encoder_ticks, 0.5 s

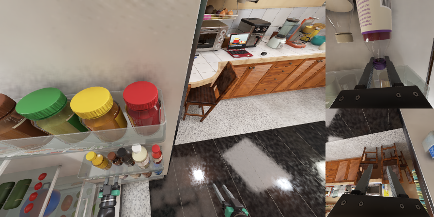R joints 54 -38 128 -149 55 142, 209 -316 912, 68 -23 -70, 40 91 10, 42. L joints 6 -1 77 -60 20 57, 483 181 964, 98 -19 -7, 19 98 0, 31. Torso joints 378. Base. Camera 272 -25 1610, 59 -20 -78, -32 -95 0
2667,1617,3504,354,2669,3661,42,2121,2035,2922,1366,2278,2698,31,378,0,0,2048

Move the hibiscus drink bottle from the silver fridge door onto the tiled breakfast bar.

2666,1617,3503,355,2668,3661,42,2170,1938,3064,1219,2306,2849,0,379,0,0,2048
